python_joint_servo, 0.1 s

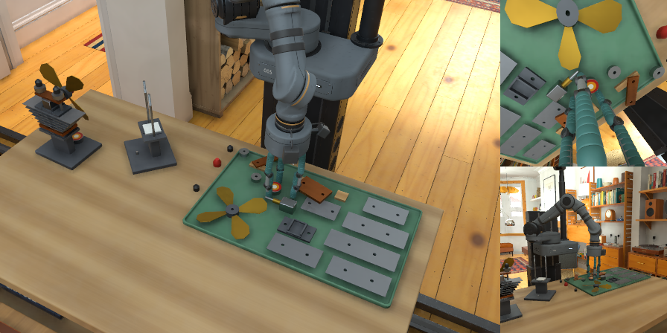R joints 68 -114 48 98 -13 42 36, 393 131 25, -1 -3 -100, 0 -100 3, 53. Torso joints 786. Base. Camera 1233 449 899, -67 -32 -67, -45 89 3
arm.servo_j([1.186, -1.988, 0.831, 1.704, -0.220, 0.739, 0.633])
arm.gripper.move(0.053)
torso.move(0.786)
base.move(0.000, 0.000, 0.000)

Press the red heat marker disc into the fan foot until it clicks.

arm.servo_j([1.186, -1.995, 0.831, 1.705, -0.234, 0.740, 0.656])
arm.gripper.move(0.034)
